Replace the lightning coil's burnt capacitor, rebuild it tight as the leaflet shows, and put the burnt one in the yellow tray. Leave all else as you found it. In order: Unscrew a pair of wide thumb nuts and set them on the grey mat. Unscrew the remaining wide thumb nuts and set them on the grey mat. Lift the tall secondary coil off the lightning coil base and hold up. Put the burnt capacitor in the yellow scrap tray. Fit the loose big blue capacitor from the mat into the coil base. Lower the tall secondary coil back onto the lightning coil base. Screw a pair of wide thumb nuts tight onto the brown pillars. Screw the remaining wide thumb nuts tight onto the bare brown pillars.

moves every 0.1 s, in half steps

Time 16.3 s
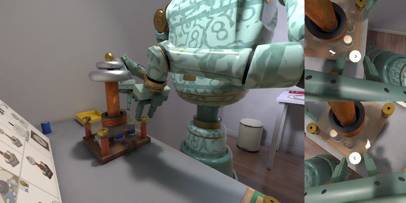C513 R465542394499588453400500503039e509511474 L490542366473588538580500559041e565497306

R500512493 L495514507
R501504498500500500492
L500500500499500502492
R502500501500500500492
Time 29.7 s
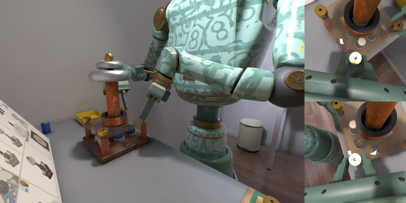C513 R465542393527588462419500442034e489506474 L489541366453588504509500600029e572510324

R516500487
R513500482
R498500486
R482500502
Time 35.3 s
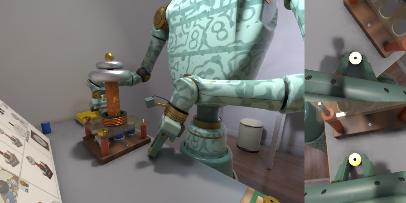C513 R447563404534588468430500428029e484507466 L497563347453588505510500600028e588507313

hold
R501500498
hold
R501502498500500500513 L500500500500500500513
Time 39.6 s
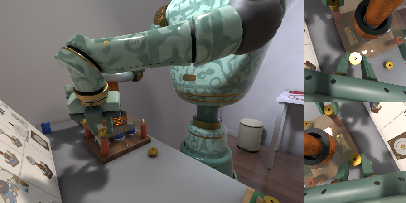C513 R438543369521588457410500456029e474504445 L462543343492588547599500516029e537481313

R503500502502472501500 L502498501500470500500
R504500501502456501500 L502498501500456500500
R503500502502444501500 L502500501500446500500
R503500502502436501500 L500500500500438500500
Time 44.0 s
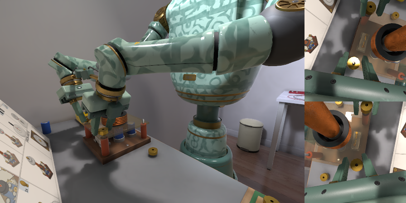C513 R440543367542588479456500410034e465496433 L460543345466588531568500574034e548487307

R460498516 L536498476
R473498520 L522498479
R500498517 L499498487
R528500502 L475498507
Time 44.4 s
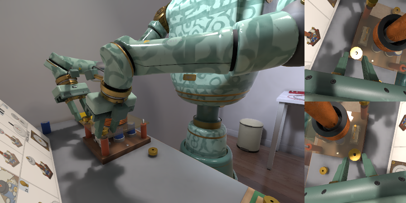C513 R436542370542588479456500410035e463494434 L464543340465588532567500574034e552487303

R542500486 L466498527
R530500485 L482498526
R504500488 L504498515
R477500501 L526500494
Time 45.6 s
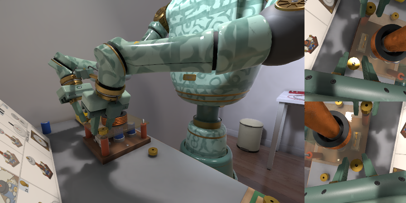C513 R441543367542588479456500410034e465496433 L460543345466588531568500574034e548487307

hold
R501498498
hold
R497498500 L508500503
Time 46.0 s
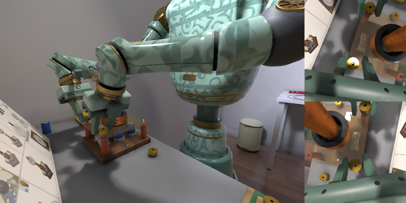C513 R441543367542588479456500410034e465495432 L460543345465588531567500574035e548487307

R479498509 L522500489
R462498520 L537500472
R473498520 L524500476
R500498517 L499500487
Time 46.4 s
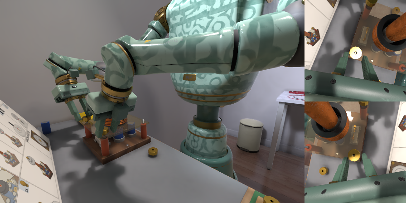C513 R436542370542588479456500410034e463493433 L464543340465588532567500574034e552487303

R526500501 L475498507
R541500487 L466498527
R529500484 L480498528
R505500486 L504498515
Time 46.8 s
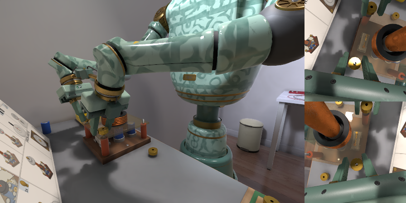C513 R441542367542588479456500410034e465496434 L460543345466588532568500574034e547487307

R478500499 L526498494
R461498517 L536498474
R475498522 L523498477
R500498517 L498498489
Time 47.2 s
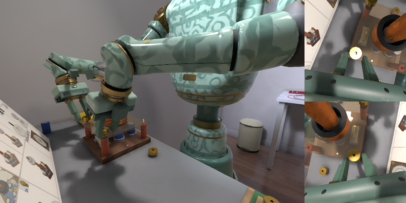C513 R436542370542588479456500410034e463493433 L464543340465588532567500574034e552487303

R528500502e515518510 L475498507
R542500486e522520501 L466498527
R532500483 L482498526
R504500488 L506498516
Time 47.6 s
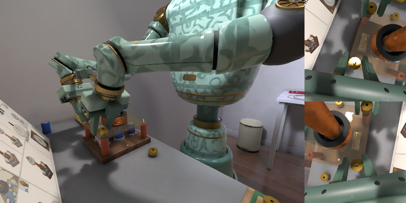C513 R441542367542588479456500410034e466496434 L460542345466588532568500574034e547486307

R474498502 L526500494
R461496514 L536500476
R476496520 L523500477
R500498517 L499500487
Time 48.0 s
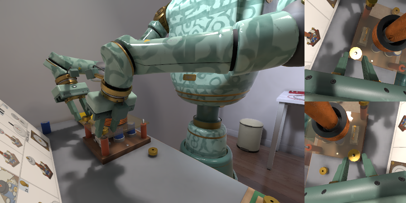C513 R436542370542588479456500410034e463494433 L464543340465588532567500574034e552487303

R527500504 L477498508
R541500487 L466498527
R530500482 L482496526
R505500486 L506498516
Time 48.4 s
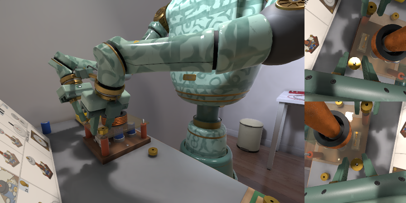C513 R441542367542588479456499410034e465496434 L460542345466588532568500574034e547486307

R478498499 L526500494
R461498517 L536500474
R475498522 L522500476
R500498517 L496500488
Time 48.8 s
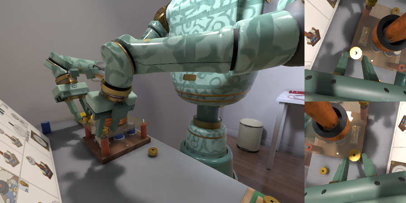C513 R436542370542588479456500410034e463494433 L464542340465588532567500574034e552487303

R526500501 L474500509
R541500487 L468498529
R530500482 L482498526
R503500485 L506498516
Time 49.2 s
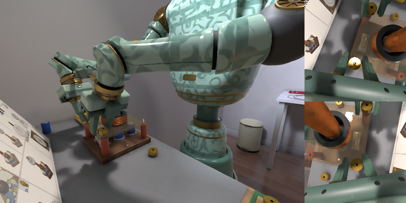C513 R441542367542588479456499410034e465496434 L460542345466588532568500574034e547486307

R477498501e494490481 L528498495
R461498517e487488491 L536500474
R476498520 L522500476
R500498517 L499500487
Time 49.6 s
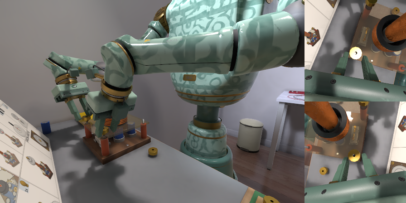C513 R436542370542588479456500410034e463494433 L464542341465588531567500574034e552487303

R527500504 L475498507
R541502487 L466498527
R529502484 L482498526
R505500486 L505498518
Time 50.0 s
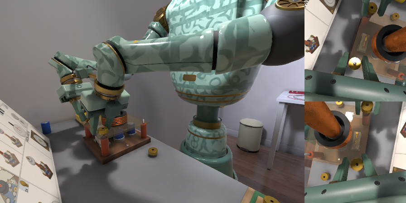C513 R441542368542588479456499410034e465496434 L460542345466588532568500574034e547487307

R487500494 L518500503
R481500506 L521500488
R488500511 L514500490
R498500510500500500497 L502500494501500498497
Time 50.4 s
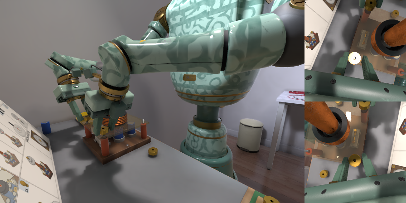C513 R438542368542588479456500410033e464495433 L462542343465588531567500574033e550487305

R503498507500500500497 L498500499501500498497
R502498501500500500497 L500498500500500500497
hold
R503500500500500500497 L502500501500500500497
hold
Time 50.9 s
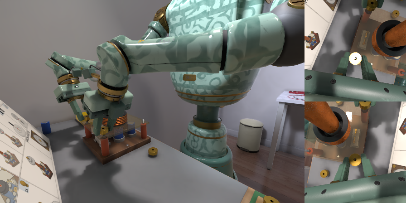C513 R438542369542588479456500410030e464495433 L462542343465588532567500574029e550487305

R502498501500498500497 L502498501500498500497
R502496501500490500500 L502496501500490500497
R502494501500482500497 L502494501500482500500
R503494502500478500500 L502494501500480500500
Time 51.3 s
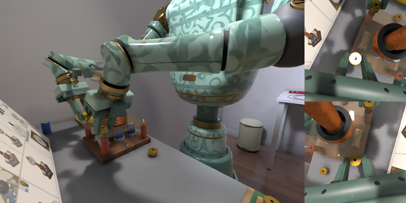C513 R438541369544588483462500407030e463494432 L462542342463588529562500579029e550487305

R503494502500478500500 L502494501500480500497
R502494501 L500494500502486501500
R502496501500496500500
L502498501
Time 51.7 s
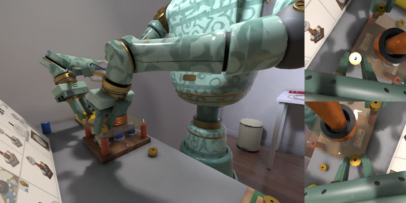C513 R438541369545588487472500404030e462492429 L462541342460588525553499585029e551488304

hold
R502498501500500500492 L502498501500502500492
R502494501 L502494501
R500488503 L503488500
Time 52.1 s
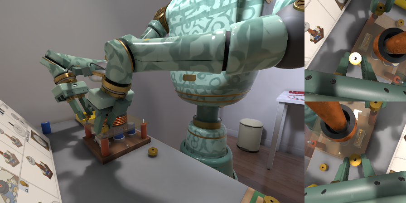C513 R438540369545588487472500404030e462492429 L462541342461588526554499584029e551488304

R498482510 L511484495
R492482521 L522482489
R481488548 L547488475
R473500574 L571500465
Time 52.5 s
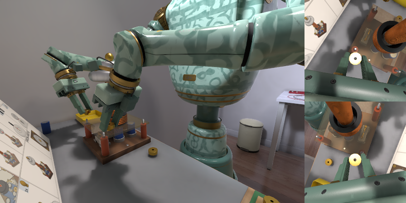C513 R436538375545588487472500404030e460492435 L467538339460588526554500584029e557487300

R472528578e504512542 L574528464500500500500
R474556568 L565558467
R485582538500500500500 L538582480
R495590511 L513590492
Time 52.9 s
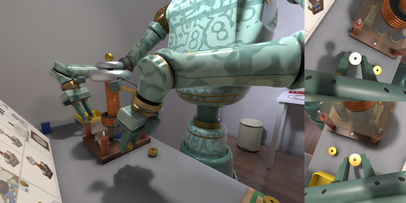C513 R431552388546588487472500404030e462494440 L480552333460588526554499584029e570491297

R500576500 L501574498
R501552498 L500552500
R501532498 L502532501
R500522500 L502520501
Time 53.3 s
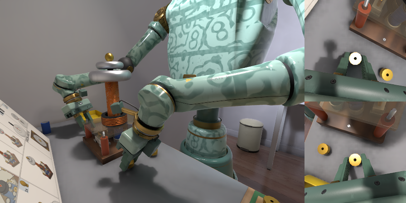C513 R431562388545588487472500404030e463495435 L480563333460588525554500584029e570495301

R500510500
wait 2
L500502500
L500504500
hold
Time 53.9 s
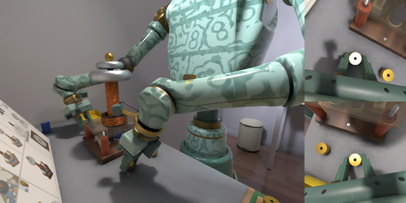C513 R430563388545588487472500404030e463495434 L480563333460588526554500584029e570495302

hold
R500502500
R500504500
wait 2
R500502500 L500502500
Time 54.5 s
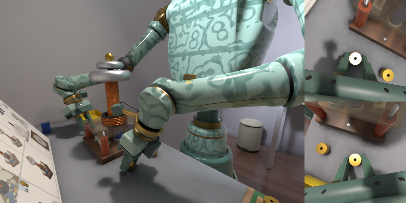C513 R430563388546588487472500404030e463494434 L480563333460588526554500584029e570496302

R500500500500500500512 L500500500498500499513
hold
hold
L500498500
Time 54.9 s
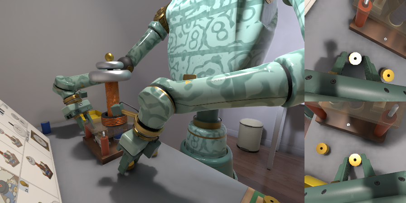C513 R430563388546588487472500404035e463494434 L480563333461588525554500584042e569496302

hold
hold
L503496500
R497490500 L507486497
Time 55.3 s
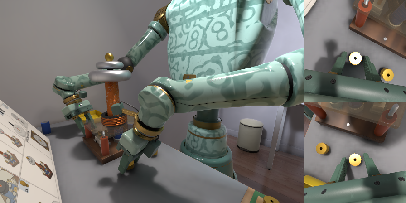C513 R430563388546588487472500404042e463494434 L481563332461588525554500584042e570495301

R490480503 L511474495502500501526
R484468506 L517454500503498507500
R480460508 L518438510507496515500
R484466506 L505436535514492529500
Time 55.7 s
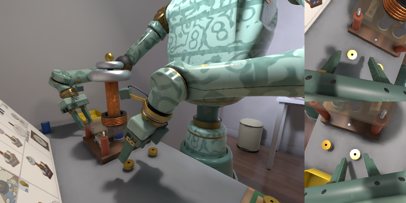C513 R427557389545588487472500404042e461493435 L484554333455585527552501585068e576493297

R489478505 L490438559521488544500
R495488504 L485438573524486549500
L483436576525486552500
R500498500 L485434577525484554500
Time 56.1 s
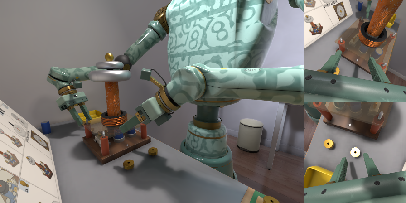C513 R425554390546588487472500404042e460492436 L480538349423555533541503591068e588501304

L487436574525484552500
L488442562522488545500
L492452550517490539500
L495466538512492528500
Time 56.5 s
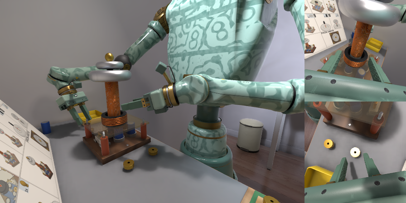C513 R425554390546588487472500404042e460492435 L478526361408524531532501595068e597511321

L497478525509494519500
L499488512505496511500
hold
hold
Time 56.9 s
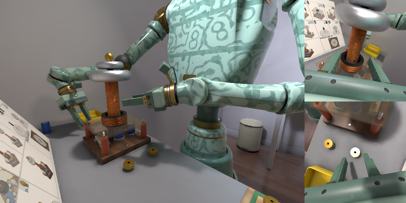C513 R425554390546588487472500404042e460492435 L478524363406517529530500596068e599513328

hold
hold
L488502504
L474504509
R500500500 L458506514
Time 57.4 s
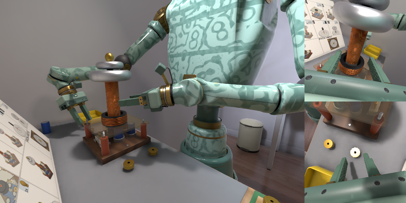C513 R426554390545588487472500404042e460492435 L475525364406517529530500596068e596513329

L446508518
L448508515
L458508512
L469506510
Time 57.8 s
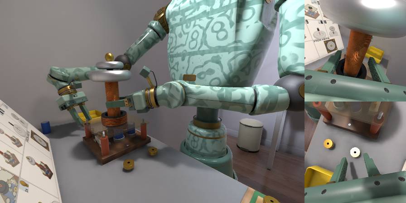C513 R425554390545588487472500404042e460492435 L463527368406517529530500596068e585514332

L477502508500500500492
L489500505
L497500500500500500492
hold
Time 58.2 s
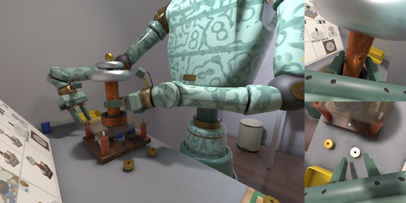C513 R425554390545588487472500404042e460492435 L460527369406517529530500596052e581514333

L502498501500500500492
hold
L502498501500500500492
hold
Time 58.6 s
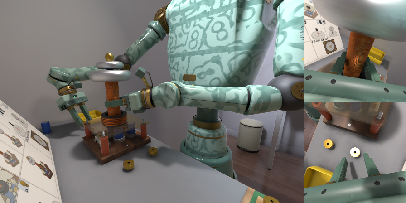C513 R425554390546588487472500404042e460492435 L460527369406517529530500596042e581514333

hold
hold
L502492501500500500490
L500484503500500500490
L500474503500500500490
